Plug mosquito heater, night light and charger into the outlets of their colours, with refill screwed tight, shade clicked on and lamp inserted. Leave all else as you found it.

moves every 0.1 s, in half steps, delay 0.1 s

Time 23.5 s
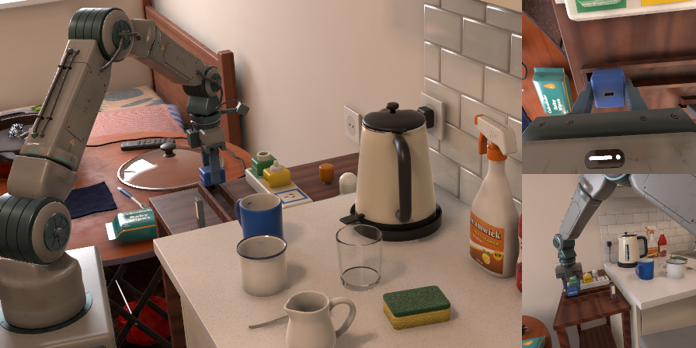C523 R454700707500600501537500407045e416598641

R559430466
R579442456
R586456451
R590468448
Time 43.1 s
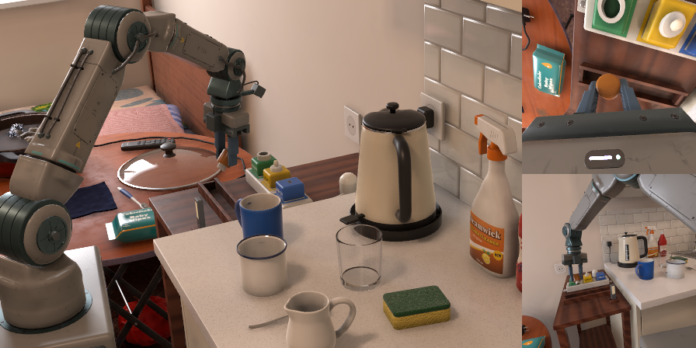C523 R465691707498599510566509425033e425596634

R579466554552482435500
R573472553544484444500
R557486540534488460500
R541500528521494477500
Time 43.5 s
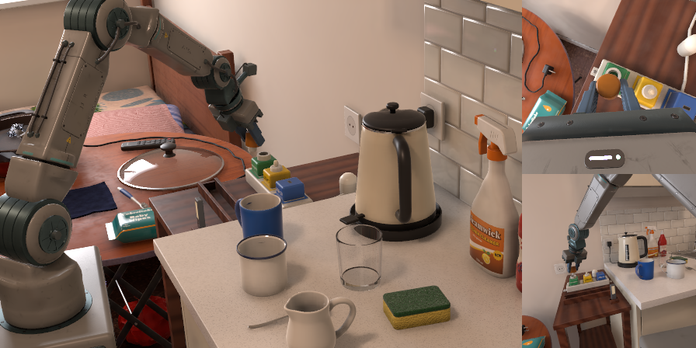C523 R480684718535583545577502436033e419589629

R522512513510498489500
R509516505
R500512500
hold
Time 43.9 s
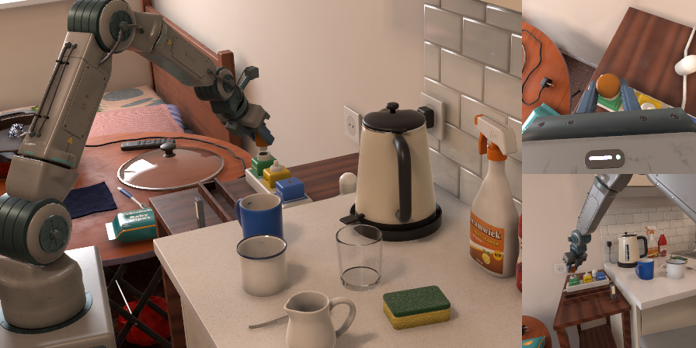C523 R484686720539577551578501438033e419591631

hold
R500500500
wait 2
R500504498
R498508498
R498516498
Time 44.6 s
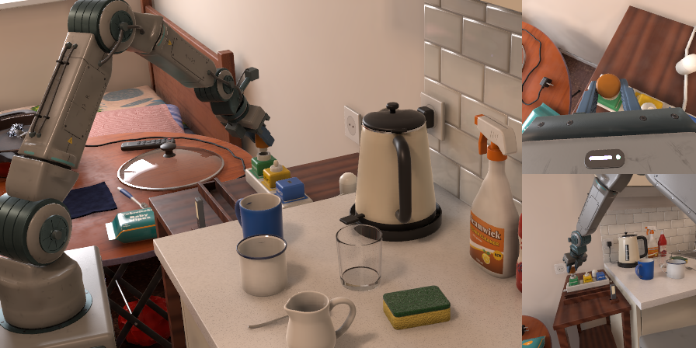C523 R484686720539577550578501438033e420591631

R500518500
R500516500
R500510498498500500512
hold
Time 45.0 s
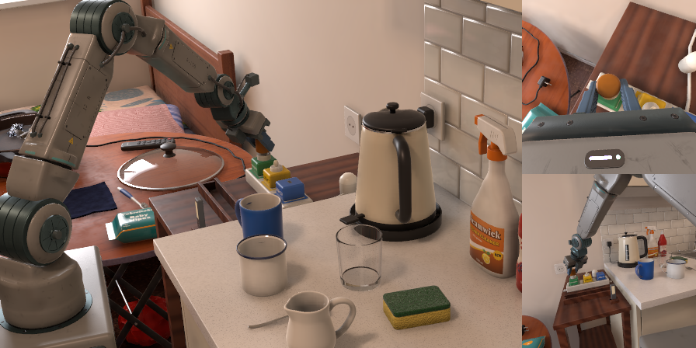C523 R484690720539577550578501438033e420592633

hold
hold
R500500500497498504500
R498502500477494517500
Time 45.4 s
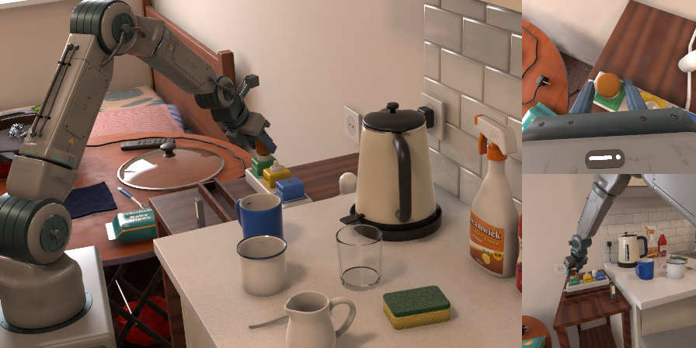C523 R484690720539577550578500438045e420592633

R500504498457484530500
R498502498443464534500
R496502497439442532500
R497500495440424524500
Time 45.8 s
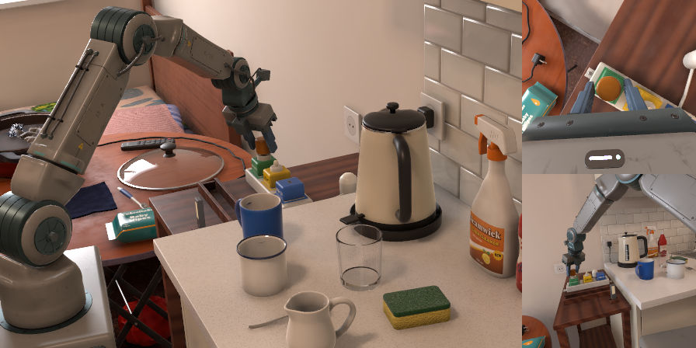C523 R484691720524590535583499445045e431599633

R497502494447412515500
R499500496467406505500
R498500498486404500500
R499498496498404500500
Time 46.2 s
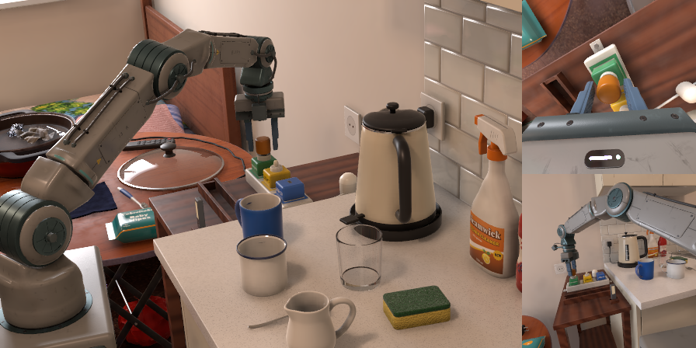C523 R484691719500600503600500499045e440618643

R500500498500404500500
R500500500500404500500
R500500502500404500500
R500500500500404500500
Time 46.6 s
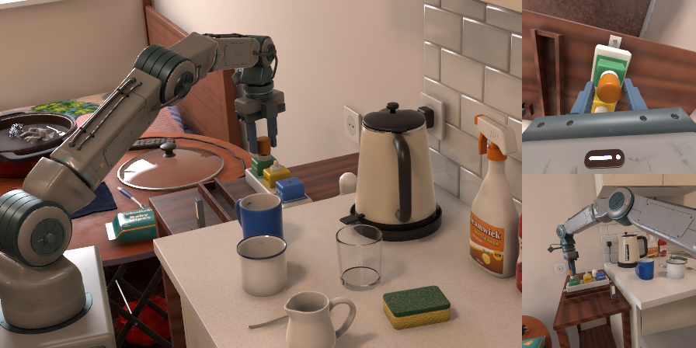C523 R483691719499600500572501569045e443619642

R500500498500404500500
R500500500500402500500
R500498500500406500500
R500500500500424500500
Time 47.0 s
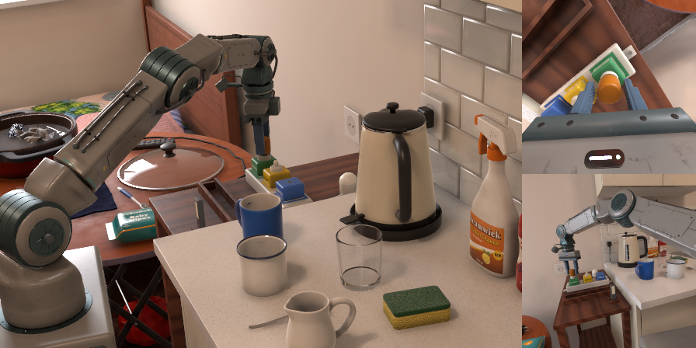C523 R483691719500600499511501599045e445621641

R498500500500444500484
R500500498500470500500
hold
R500500500
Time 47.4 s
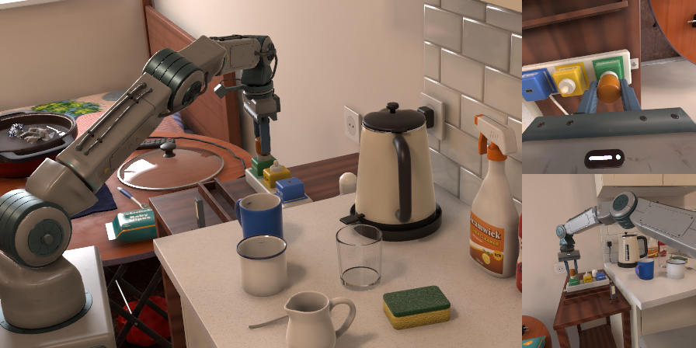C523 R483691719500600499469501595033e447621640

R500500500500504500495
R500500500500522500500
R500500500502548500500
R500500500502576500500
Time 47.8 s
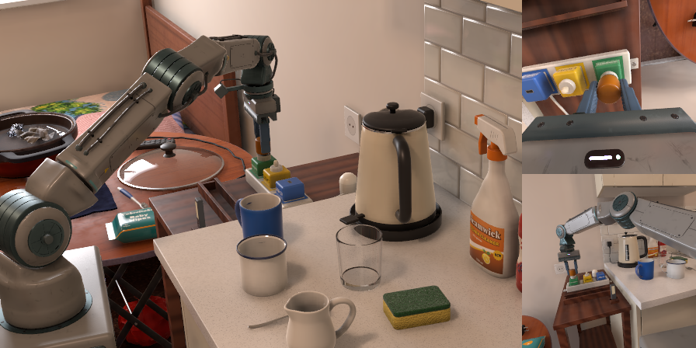C523 R483691719500600499474501597033e446621640

R500500500500596500500
R500500500500606500500
R500500500500608500500
R500500500500608498500
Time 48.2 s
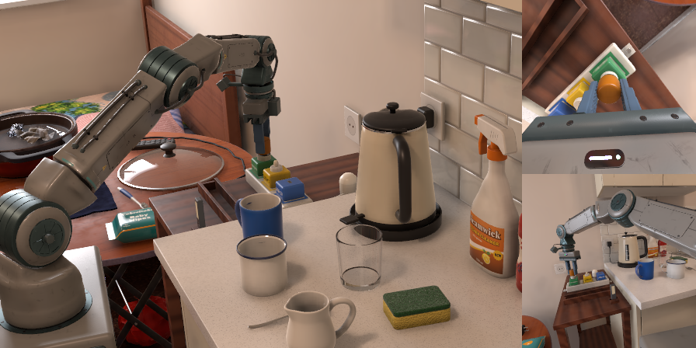C523 R483691719499600500537500593033e444620641

R500500500500608498500
R500500500500608500500
R500500500500608500500
R500500500500608498500
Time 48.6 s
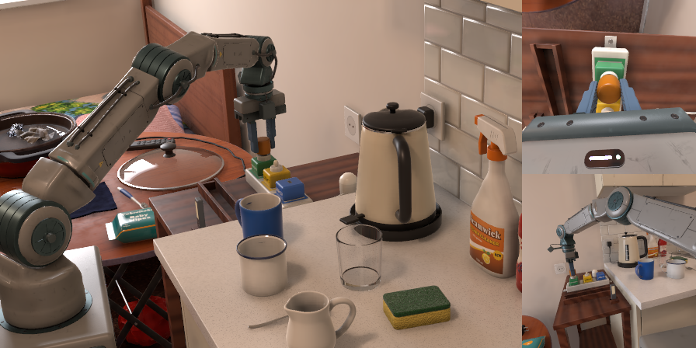C523 R483691719499600500591501540033e441619643

R500500500500608500500
R500500498500608500500
R500500498498610500500
R500500498498610500500
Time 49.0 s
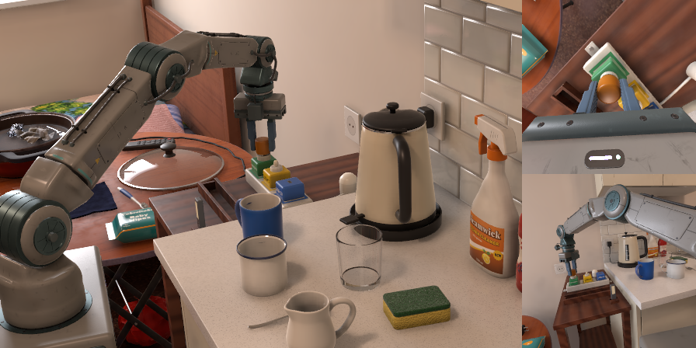C523 R483691719500600501593501464033e438618645

R500500498498608500500
R500500498500608500500
R500500498498608500500
R500500500498608500500
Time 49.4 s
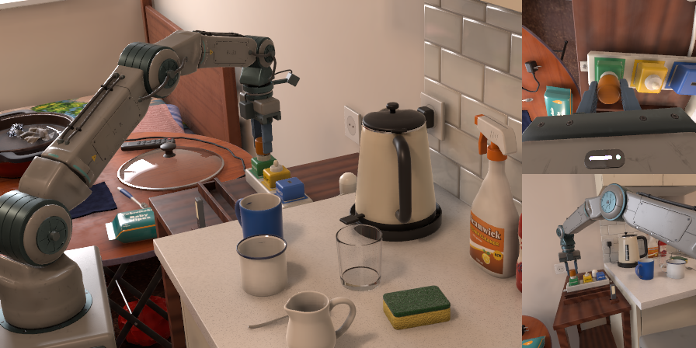C523 R483691719500600501541501409033e435617647

R498500500498608500500
R498500498500608500500
R498500498500608500500
R498500498498608500500
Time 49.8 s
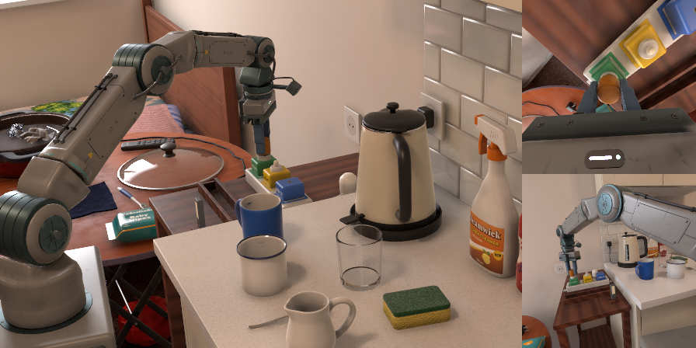C523 R484691719500600500465500406033e432618649

R498500500498610500500
R498500500500610500500
R498500498500604502500
R498500498500586502500
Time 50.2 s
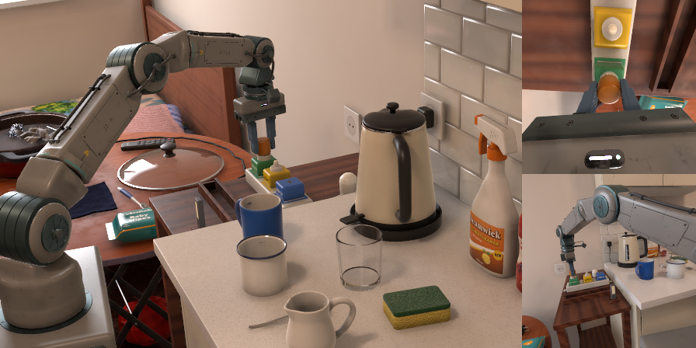C523 R484691719500600500409500459033e429618652

R498500500500564502500
R498500500500536500500
hold
hold
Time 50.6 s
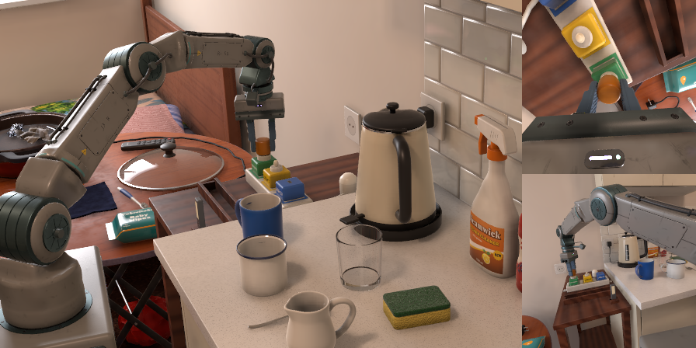C523 R484691719500600500400500504033e427619653

hold
R500498500500500502512
hold
R500500498
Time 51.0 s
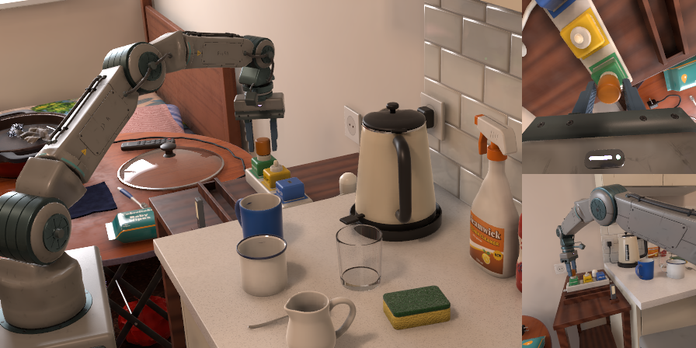C523 R484691719500600500400500507042e427619653

R500500498
R500500500500486500500
R500500500500464500500
R500500500500436500500
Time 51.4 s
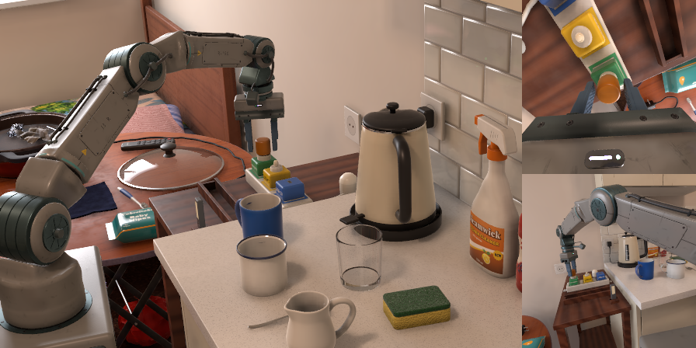C523 R483691719500600500400500500045e428619653

R500498498500412500500
R500498498500396500500
R500500498500390500500
R500500500500388500500
